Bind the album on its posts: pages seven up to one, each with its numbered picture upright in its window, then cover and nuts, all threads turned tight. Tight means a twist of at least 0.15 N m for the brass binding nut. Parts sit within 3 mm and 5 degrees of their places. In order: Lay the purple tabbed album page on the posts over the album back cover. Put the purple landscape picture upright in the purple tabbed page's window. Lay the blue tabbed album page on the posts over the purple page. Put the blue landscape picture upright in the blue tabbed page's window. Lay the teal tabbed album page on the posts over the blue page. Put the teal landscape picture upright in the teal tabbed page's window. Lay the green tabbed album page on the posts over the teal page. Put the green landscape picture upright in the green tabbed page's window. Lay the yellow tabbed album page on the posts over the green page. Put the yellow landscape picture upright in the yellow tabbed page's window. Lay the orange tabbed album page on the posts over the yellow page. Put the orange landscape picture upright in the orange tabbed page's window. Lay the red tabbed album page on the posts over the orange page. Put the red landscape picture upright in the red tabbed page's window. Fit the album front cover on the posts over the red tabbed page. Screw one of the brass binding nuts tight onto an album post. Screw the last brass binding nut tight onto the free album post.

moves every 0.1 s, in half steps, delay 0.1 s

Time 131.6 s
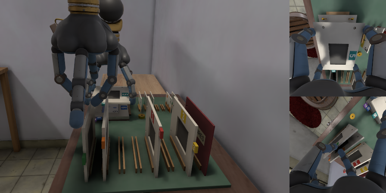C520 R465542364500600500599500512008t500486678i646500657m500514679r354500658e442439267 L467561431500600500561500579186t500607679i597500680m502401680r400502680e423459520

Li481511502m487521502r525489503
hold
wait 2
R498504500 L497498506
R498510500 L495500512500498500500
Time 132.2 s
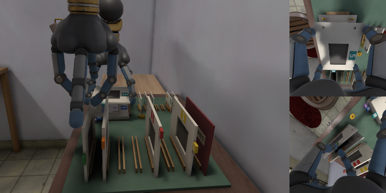C520 R465542363500600500599500512008t500486678i646500657m500514679r354500658e442439267 L467561431500600500561500579186t500607679i597500680m502401680r400502680e423459521

R498518500 L494502517t500487503i482512502m487521503r525488503
R498522502 L494504519500498500500
R498522502 L496506518
R498516500 L497508512
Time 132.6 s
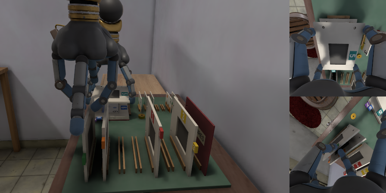C520 R465546363500600500599500512008t500486678i646500657m500514679r354500658e442442267 L466562435500600500560500580186t500607679i597500680m502401680r400502680e421460523

R498508500e505504509 L497510506
R498504500 L498512502
R496500500 L498514500
L498514500
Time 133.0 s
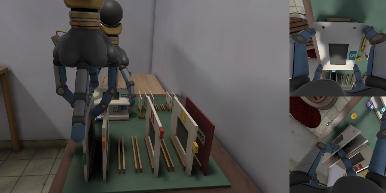C520 R465548363500600500599500512008t500486678i646500657m500514679r354500658e442442268 L466565436500600500560500580186t500607679i597500680m502401680r400502680e421462523

L498510500
L496506500
hold
hold
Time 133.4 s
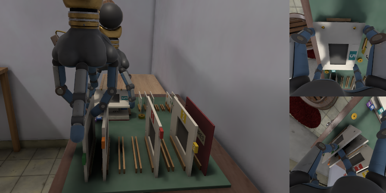C520 R465548363500600500599500512008t500486678i646500657m500514679r354500658e442442268 L466567436500600501560499580187t500607679i598501680m502401680r400502680e421462523

hold
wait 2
L498500502
L498496502
L496496502
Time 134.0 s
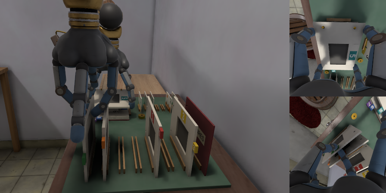C520 R465548363500600500599500512008t500486678i646500657m500514679r354500658e442442268 L466567436500600501560499580187t500607679i598501680m502401680r400502680e421462523

L496496502
L496496500i482512502m486521502r525487503
hold
hold
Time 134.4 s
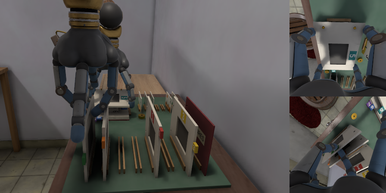C520 R465548363500600500599500512008t500486678i646500657m500514679r354500658e442442268 L466566436500600500560500580186t500607679i598501680m502401680r400502680e420462523

hold
L498498500500498500500
Le504494496
hold
hold
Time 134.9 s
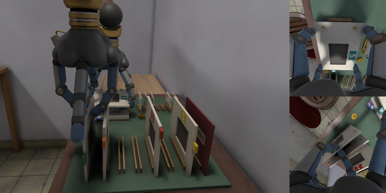C520 R465548363500600500599500512008t500486678i646500657m500514679r354500658e442442268 L466566436500600500559500581186t500607679i598501680m502401680r400502680e421461523

hold
L498496500
L498494500
L498498500
L498504500
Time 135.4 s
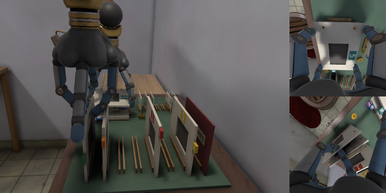C520 R465548363500600500599500512008t500486678i646500657m500514679r354500658e442442268 L466566435500600500559500581186t500607679i598501680m502401680r400502680e421461523

L498506500
L498506500
hold
hold
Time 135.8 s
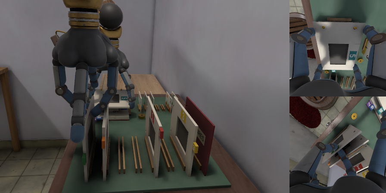C520 R465548363500600500599500512008t500486678i646500657m500514679r354500658e442442268 L466567435499600501559500581186t500607679i598501680m502402680r400502680e421462522

hold
L496500502
L496496502
L498494502
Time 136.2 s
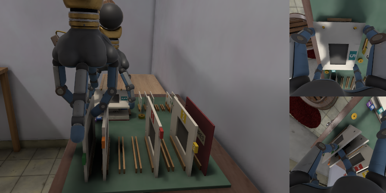C520 R465548363500600500599500512008t500486678i646500657m500514679r354500658e442442268 L466567435499600501559500580186t500607679i598501680m502402680r400502680e421461522

L498494502
hold
hold
hold
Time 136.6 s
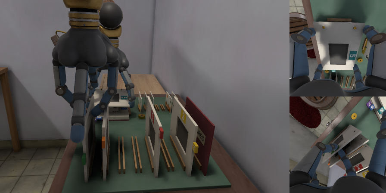C520 R465548363500600500599500512008t500486678i646500657m500514679r354500658e442442268 L466566436500600500559500581186t500607679i598501680m502402680r400502680e421461523

hold
Lt500486504i483511502m486521503r525486503
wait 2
L498496500
hold
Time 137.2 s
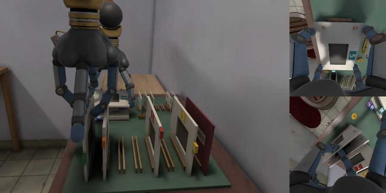C520 R465548363500600500599500512008t500486678i646500657m500514679r354500658e442442268 L466566436500600500559500581187t500607679i598501680m502401680r400502680e421461523

L498500500
L498504500
L498506500
L496506500
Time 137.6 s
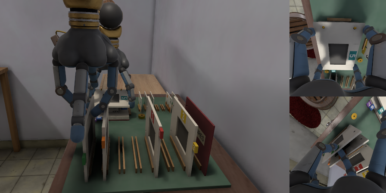C520 R465548363500600500599500512008t500486678i646500657m500514679r354500658e442442268 L466567436499600500559500581187t500607679i598501680m502401680r400502680e421462523

hold
hold
hold
L498498502
L498496502
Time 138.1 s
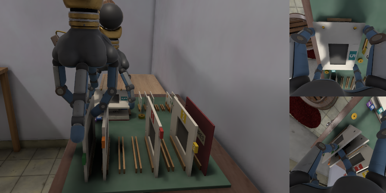C520 R465548363500600500599500512008t500486678i646500657m500514679r354500658e442442268 L466567436499600501559500580187t500607679i598501680m502401680r400502680e421462522

L498496502
L498494502
hold
hold
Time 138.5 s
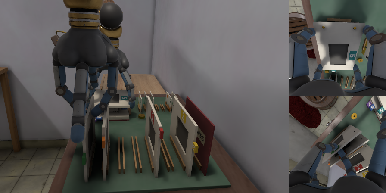C520 R465548363500600500599500512008t500486678i646500657m500514679r354500658e442442268 L466566436499600500559500581187t500607679i598501680m502401680r400502680e421462523

hold
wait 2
L498496500
hold
L498498500
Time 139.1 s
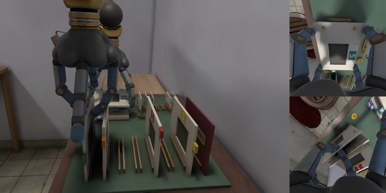C520 R465548363500600500599500512008t500486678i646500657m500514679r354500658e442442268 L466566436500600500559500581187t500607679i598501680m502401680r400502680e421461523

L498504500
L498506500
L498506500
hold
